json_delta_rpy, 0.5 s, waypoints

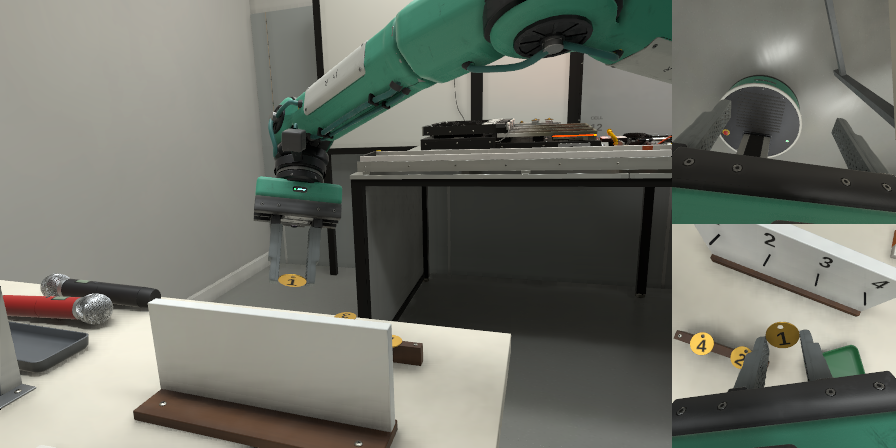R 547 -617 119, 40 36 -85, 85 -50 18, 34. L 494 -83 195, 0 0 -100, 0 -100 0, 110. Base. Camera 861 -97 322, -58 -78 -23, -79 61 -6

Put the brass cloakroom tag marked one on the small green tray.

{"right": {"position": {"x": 47.2, "y": -89.3, "z": -3.6}, "rotation": {"roll": -22.9, "pitch": 17.4, "yaw": 13.6}, "grip": 0.27}, "left": {"position": {"x": -0.3, "y": -0.1, "z": 0.1}}}
